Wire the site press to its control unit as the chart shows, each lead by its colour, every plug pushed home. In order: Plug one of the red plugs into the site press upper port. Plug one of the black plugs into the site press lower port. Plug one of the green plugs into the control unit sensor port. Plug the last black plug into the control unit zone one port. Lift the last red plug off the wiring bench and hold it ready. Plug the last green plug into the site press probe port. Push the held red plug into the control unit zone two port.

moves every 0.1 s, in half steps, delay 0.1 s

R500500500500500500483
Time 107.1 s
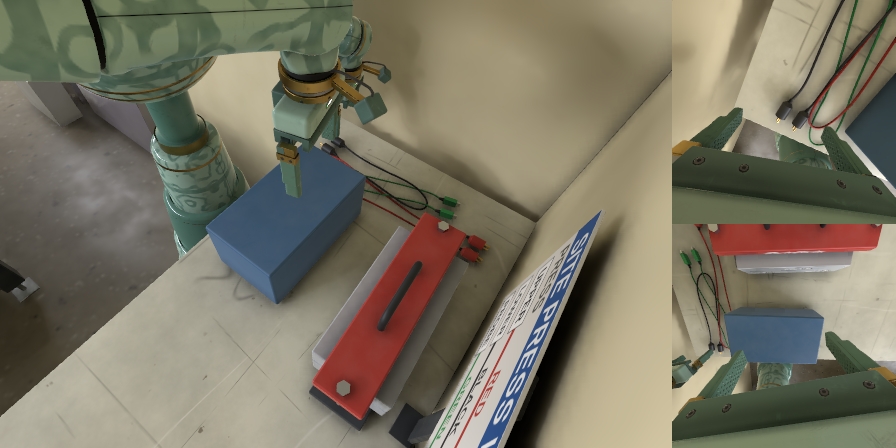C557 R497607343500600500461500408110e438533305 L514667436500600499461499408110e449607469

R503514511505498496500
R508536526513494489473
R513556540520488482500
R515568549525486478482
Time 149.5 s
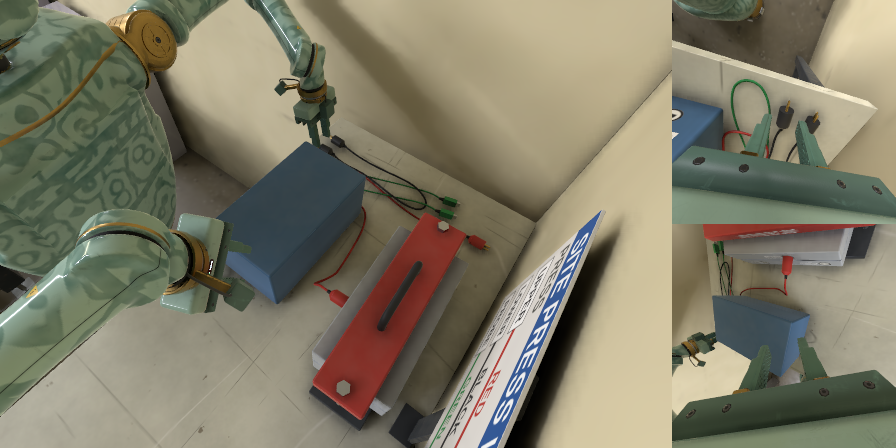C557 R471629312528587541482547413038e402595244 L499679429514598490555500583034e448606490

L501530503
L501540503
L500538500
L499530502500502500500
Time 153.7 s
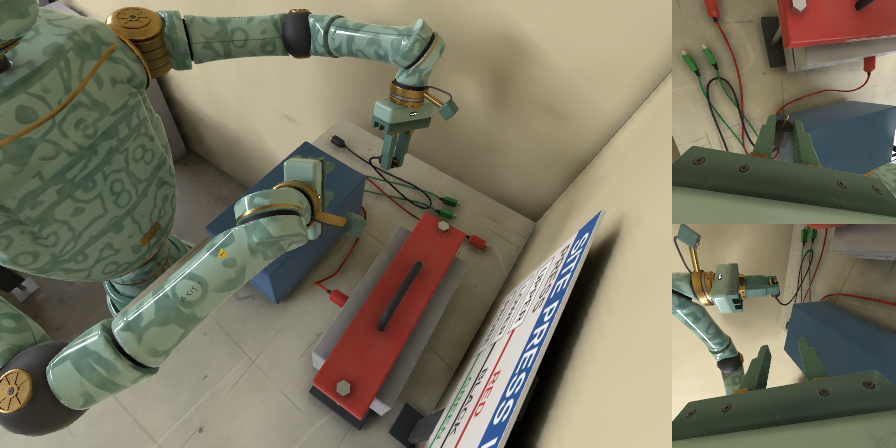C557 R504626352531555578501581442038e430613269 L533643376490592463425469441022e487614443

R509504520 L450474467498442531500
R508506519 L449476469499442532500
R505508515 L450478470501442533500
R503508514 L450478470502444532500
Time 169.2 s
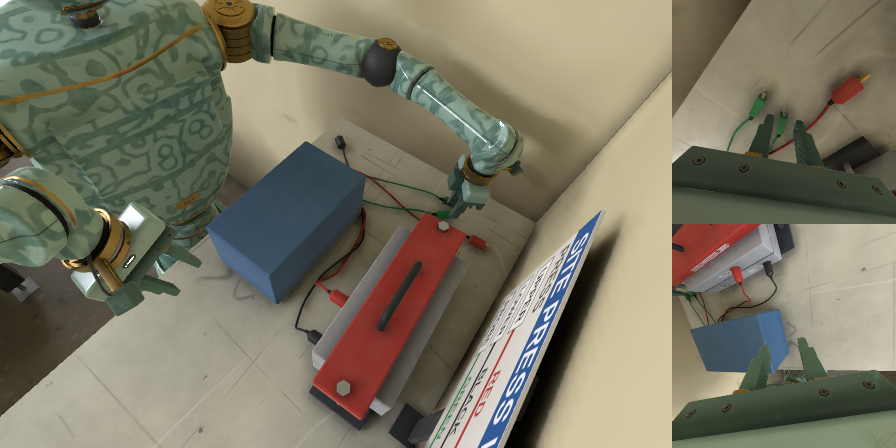C557 R451629308534593516443534425038e364586280 L577682377491600501494500400028e530620427

L497532501
L497524501
hold
L500504500
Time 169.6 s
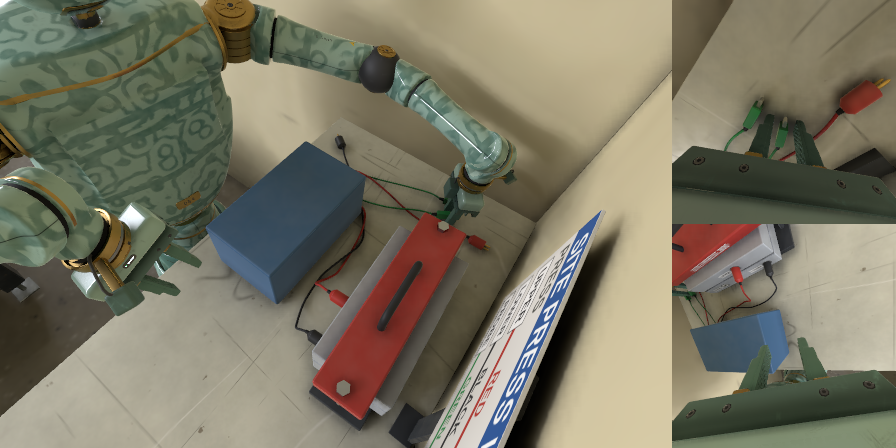C557 R451629308534593516443534425038e364586280 L577688377491600501494500400028e529624426

hold
L499498502500500500472
L499498502
hold
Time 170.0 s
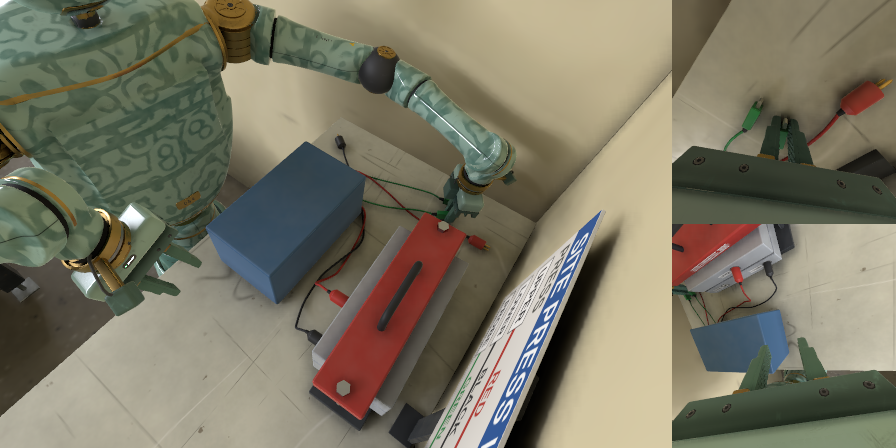C557 R451629308534593516443534425038e364586280 L577688377492600501494500400011e529624426

hold
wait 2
R510496503 L497464498
R522496506500500500497 L487432490
R531498511 L464414471
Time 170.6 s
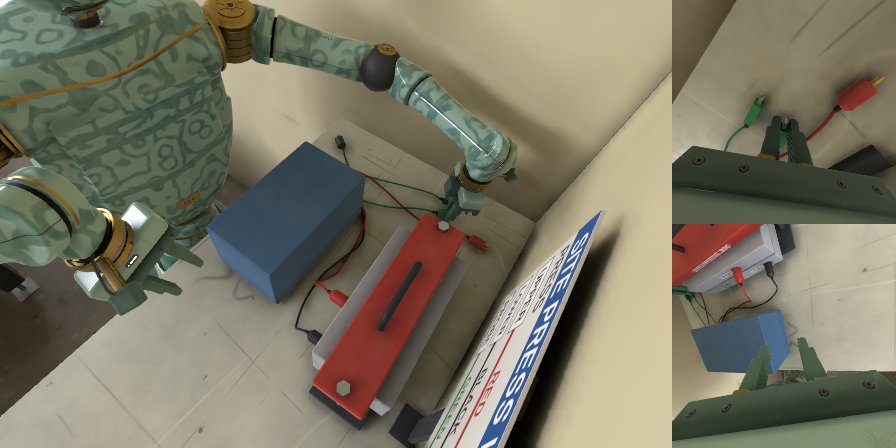C557 R453628308534593516443534425038e364586280 L576684377492600501494500400011e529623426

R530500513501502498500 L437418453499500502500
R521500508500510493500 L417424441498506503500e504462500
R512500503501518487500 L405432441498514508500e501464494
R507500500503522483500 L394442448495526513500
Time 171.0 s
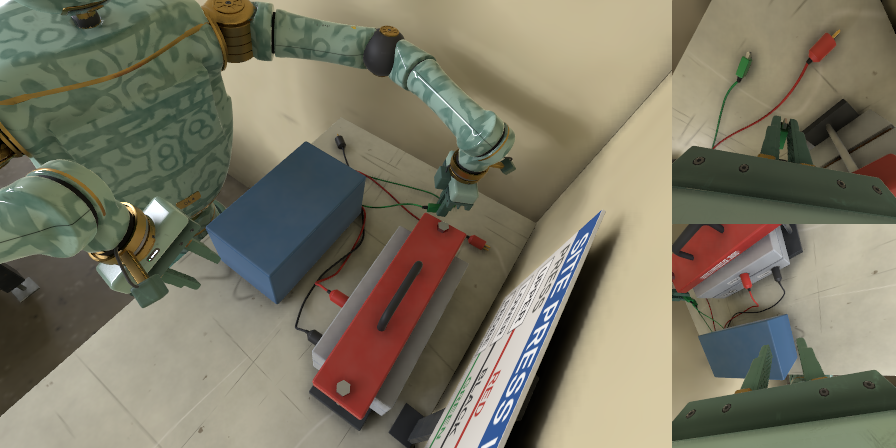C557 R459629310539591514440537429035e369586280 L560666365490600500489499401011e531613429

R505500499504524481500 L384452456492534516500
R507498500504524481500 L376460466489538519500
R506498501504522481500 L372464468489540519500
R504496498507522481500 L374464462489540519500
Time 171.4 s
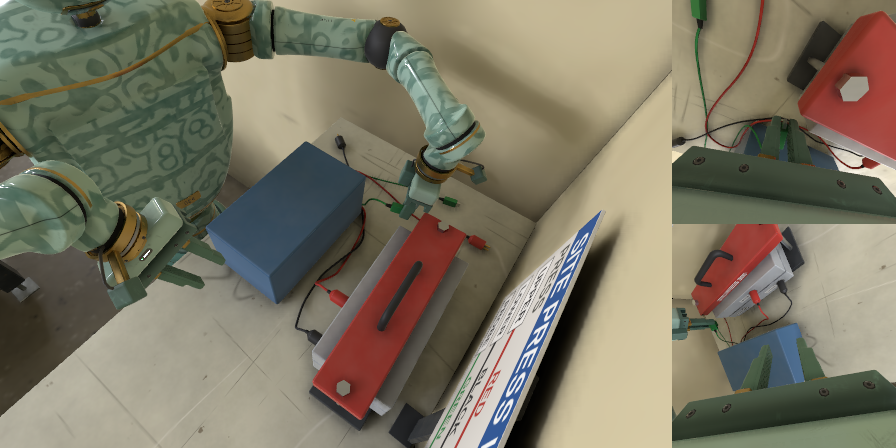C557 R460629310551586510434545440035e366588279 L539659359481598497468491406011e531611429

R504496498507522481500 L379464449487540518500
R505498499507522481500 L391462433484540519500
R507498500507522481500 L402462418484538519500
R505498499510522480500 L408462408483538518500
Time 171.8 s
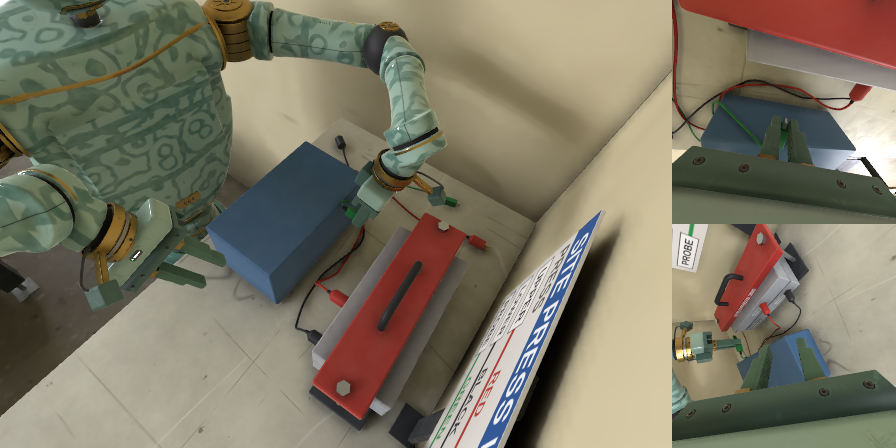C557 R461628309563578504433557453035e361591278 L516651347468595496444478420011e530610423

R505498499510522480500 L410462404481538516500
R504496498510520480500 L410460404479536515500
R504496498510520480500 L412460405479534515500
R504496498511518478500 L417462406477532514500
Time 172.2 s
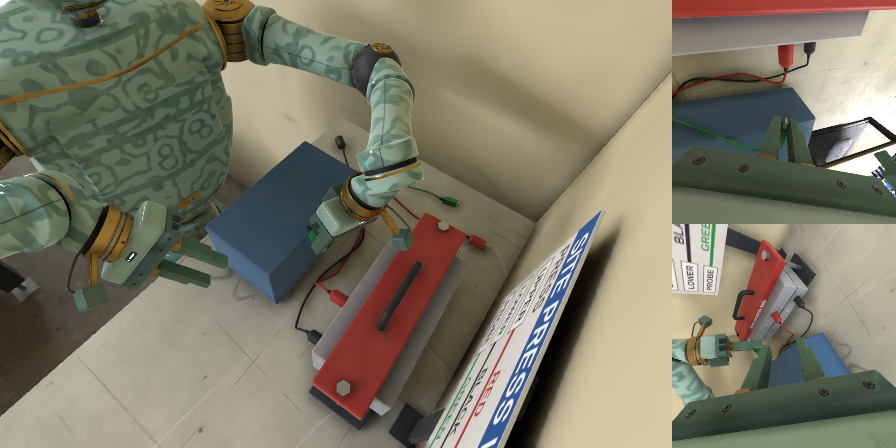C557 R463628309573568498435569468035e358595278 L498644328457590495428462442011e524610404

R504498498511518478500 L415460405476530516500
R504498498510516480500 L423464414477528514500
R507500500508514484500 L434470428480524509500
R510504499504508489500 L448476443486516508500
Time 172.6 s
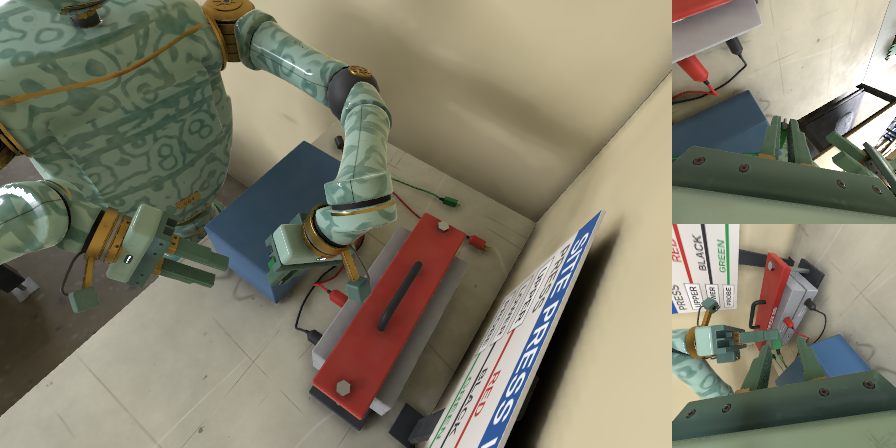C557 R464627308582557493443580481035e356600277 L482636310446584492422447467011e513609386

R513508501 L462484459490510506500
L481490477493504503500
hold
L500498500
